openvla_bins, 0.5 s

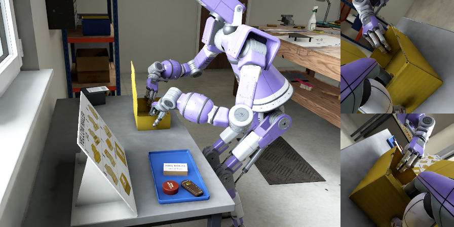R -116 -50 1707, -35 94 6, 18 13 -97, 10, tips 13 40 120, 24 64 125, 7 65 124, -10 44 55. L -74 44 1497, -40 82 42, 20 52 -83, 5, tips 15 -37 124, 23 -57 124, 6 -58 125, -11 -44 56. Base. Camera 655, 2 -92 -39

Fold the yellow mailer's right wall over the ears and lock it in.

128 130 129 135 128 129 1 128 127 128 128 129 129 128 128 128 128 128 128 128 128 128 128 128 128 0 128 128 128 128 128 128 128 128 128 128 128 128 128 128 128
